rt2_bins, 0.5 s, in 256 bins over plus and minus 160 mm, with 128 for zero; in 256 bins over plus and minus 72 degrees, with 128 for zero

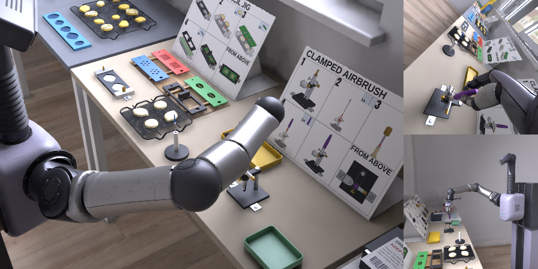R 515 -220 158, -1 -1 -100, 51 86 -1, 7, tips 12 29 104, 20 49 105, 5 49 105, -8 35 47. Base. Camera -240 -892 972, 53 59 -61, 74 -68 -1

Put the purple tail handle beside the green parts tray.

0 128 128 130 128 128 129 255 127 127 128 128 128 128 128 128 128 128 129 127 128 128 128
